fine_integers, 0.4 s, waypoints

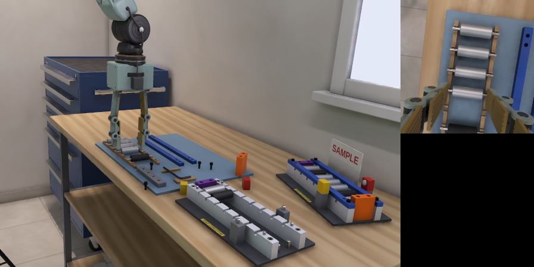R 921 154 55, 0 0 -100, 100 -1 0, 69. Base. Camera 421 -951 429, 55 79 -27, 83 -56 6
92077,15411,5484,-22342,-22046,33,6902,0,0,0

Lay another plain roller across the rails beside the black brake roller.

92144,15437,4921,-22363,-22067,-21,6892,5,7,-1
